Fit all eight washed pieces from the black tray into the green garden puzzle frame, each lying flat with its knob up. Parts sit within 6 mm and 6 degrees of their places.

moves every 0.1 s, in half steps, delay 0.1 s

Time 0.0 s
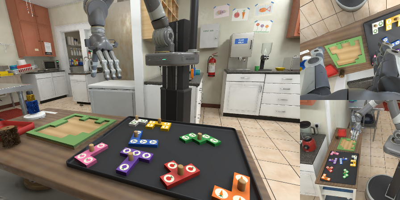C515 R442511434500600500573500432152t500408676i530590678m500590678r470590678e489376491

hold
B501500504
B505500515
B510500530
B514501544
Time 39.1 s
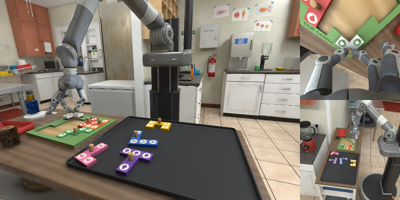C515 R398554439493600498404493473008t500484675i530598675m500516677r470603674e460404446

R500498500505498497500
hold
R500502500
R500506502
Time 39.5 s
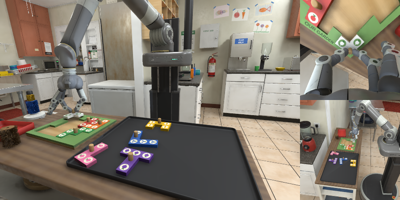C515 R398554439495600500404495472008t500484675i530598675m500516677r470603674e460405445

R500508500
R498510500
R500512500
R500512500
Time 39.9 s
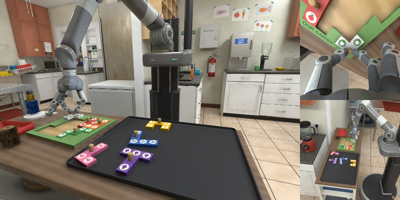C515 R398556439495600500404495472008t500484675i530598675m500516677r470603674e459407444

R500510500
hold
R500500500
hold
hold
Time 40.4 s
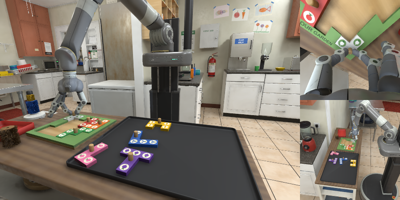C515 R398558439495600500404495473008t500484675i530598675m500516677r470603674e459408444

R500502500t500509496m500486494r500503498
Rt500500501m500499500r500501500
Rt500498500m500501500
R500498500t500497500m500502500
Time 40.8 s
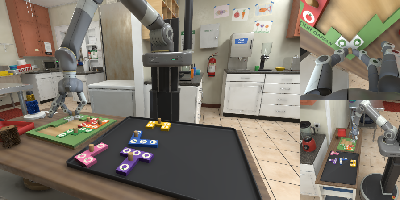C515 R398558439495600500404495473011t500483676i530598675m500517678r470602674e458408444

R502492500t500496499m500503499
R502480498t500491500i500508496m500508500r500506496
R508462491500504500500t500490500i500515491m500509500r500514491
R518452481500508500500i500519487m500506500r500516488
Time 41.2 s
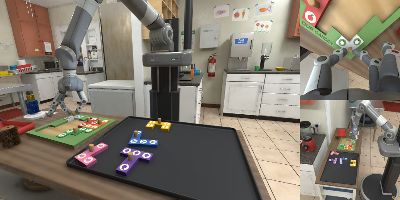C515 R399555438495600500404495473022t500477676i530602674m500522678r470606672e461405444

R536462462500514500500t500496500i500516489m500502500
R556480441500520498500i500512491r500510492
R570492420502528498500i500508494
R583498406502532500500
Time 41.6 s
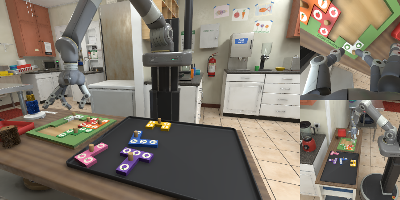C515 R408547428495600500401495486031t500472676i530621660m500526678r470622659e474401437

R592502401500534500500i500502498r500501499
R592500403500534500500i500502498
R590500403500536500500
R590500401500536500500i500503497r500502498
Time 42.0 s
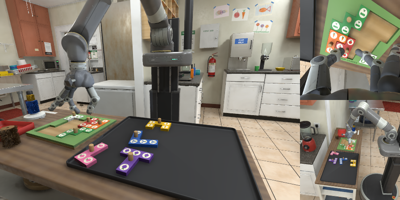C515 R428547406495600502401495513031t500472676i530622659m500526678r470623659e495404425

R590502401498534500500e595530459
R590500401498534500500e592532465
R590500401500534500500i500504496r500503497
R590500401500534500500i500504496
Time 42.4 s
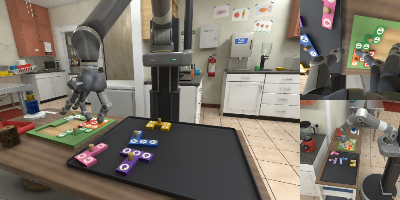C515 R448547384496600503408495539031t500472676i530622660m500526678r470623659e516411417

R590502401500536500500
R588500403498534500500
R587500405498534500500
R580502411498532500500
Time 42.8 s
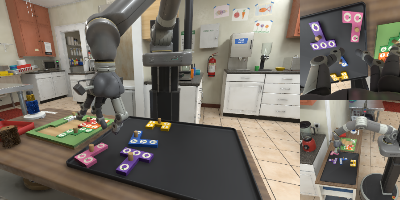C515 R469547362496600504422495562031t500471676i530622659m500526678r470622659e531421413

R567512427498526500500
R549520446500518500500
R528522469500510500500
R513520484498504500500
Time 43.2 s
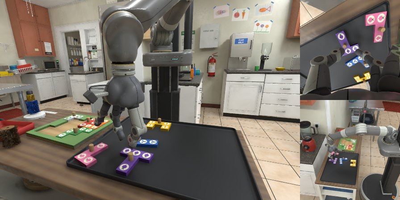C515 R482550348497600505435494575031t500471676i530622660m500526678r470622659e537431411

hold
R498504502
hold
R500500500
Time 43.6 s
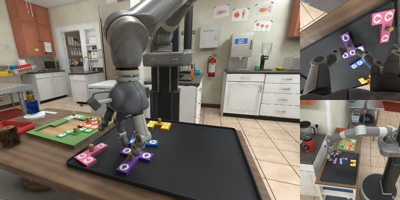C515 R483553347497600504435495576031t500471676i530622660m500526678r470622659e537432410

hold
hold
R500510500t500505500i500503497m500496501r500502498
R500520500
R500526500500502500500t500505500m500495500
